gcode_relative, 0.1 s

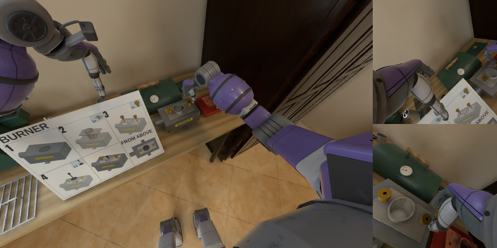R 586 -154 106, -1 0 -100, 97 23 -1, 41, tips 10 16 124, 24 72 126, 6 71 125, -10 40 66. L 493 141 333, 0 0 -100, -100 0 0, 96, tips 15 12 123, 21 -106 124, 4 -106 125, -13 -107 122. Base. Head -14 56. Camera 117 -18 579, 54 -14 -83, -25 -97 0

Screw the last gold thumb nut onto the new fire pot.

T1 G91 G1 X-2.9 Y-0.1 Z0.2 A0.0 B0.0 C0.0 S41.9
T1 M100 (thumb) 1.4 0.6 0.5
